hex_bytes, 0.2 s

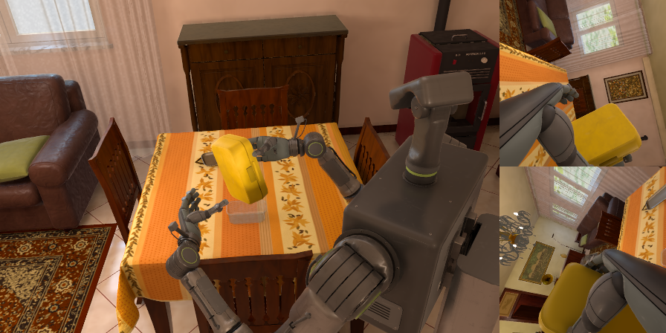R -65 732 1214, -82 -11 -57, -57 27 77, 114, tips 18 -21 143, 25 130 146, 4 131 146, -15 132 142, -33 128 119. L -168 802 1064, 65 -29 70, 64 -28 -71, 114, tips 18 31 136, 25 -142 136, 5 -143 137, -15 -143 133, -34 -140 109. Camera 1214, -3 55 84, 100 5 0

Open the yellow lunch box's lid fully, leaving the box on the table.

7887719728328868150008008008008008008008008008008008008008008008008077FE8B3800800800000800800800800800800800800800800800800800800800
